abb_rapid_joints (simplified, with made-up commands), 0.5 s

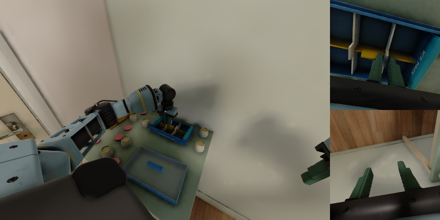R joints 125 33 -76 103 95 -102 57, 496 -128 542, 14 4 -99, -24 97 0, 50. L joints 98 50 -64 78 74 -96 33, 589 395 373, 5 1 -100, -17 99 0, 12. Torso joints 406. Base. Head 41 32. Camera 181 59 802, 64 56 -53, 66 -75 0
T_ROB_R: MoveAbsJ [125.4,32.8,-76.4,103.4,94.7,-101.6,57.4], v10, fine, tool0;
T_ROB_R: g_MoveTo 49.8;
T_ROB_L: MoveAbsJ [97.7,50.5,-63.8,78.2,74.3,-95.8,33.3], v10, fine, tool0;
T_ROB_L: g_MoveTo 11.6;
Set_torso [405.9];
Set_base [0.0,0.0,0.0];
Set_head [41.3,32.1];

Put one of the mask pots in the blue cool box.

T_ROB_L: MoveAbsJ [99.3,49.9,-63.2,78.3,74.6,-97.9,33.8], v20, fine, tool0;
T_ROB_L: g_MoveTo 10.7;
Set_base [0.1,0.0,0.0];
